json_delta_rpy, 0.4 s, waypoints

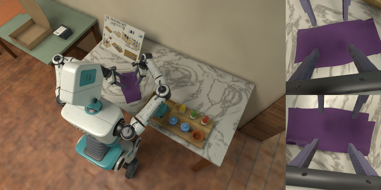R 490 -21 64, -25 30 -92, 77 64 1, 80. L 427 55 64, 35 -42 -84, -77 -64 0, 80. Base. Camera -157 -509 1246, 40 28 -87, 47 -88 -6

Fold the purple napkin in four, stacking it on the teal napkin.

{"right": {"position": {"x": -5.9, "y": -0.5, "z": -20.9}, "rotation": {"roll": 0.0, "pitch": 0.0, "yaw": 0.5}}, "left": {"position": {"x": -1.2, "y": -8.8, "z": -20.8}, "rotation": {"roll": 0.0, "pitch": 0.0, "yaw": 0.2}}, "base": {"forward": -0.2, "left": 0.0, "turn_left": 0.0}}
